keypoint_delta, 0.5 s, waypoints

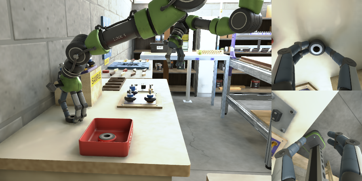R 209 164 1258, 0 100 0, 75 0 66, 58, tips 0 -38 145, 12 37 146, -12 37 147. L -214 274 748, 2 100 -3, -78 3 63, 41, tips 0 30 145, 12 -28 146, -12 -28 147. Base. Camera 291, 0 24 97, 100 0 0

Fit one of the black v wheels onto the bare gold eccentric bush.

R501499498495501499501500506t500500501i500501500m500501500 L501473500511500493488501512t500478493i500518495m500518495 B500500500
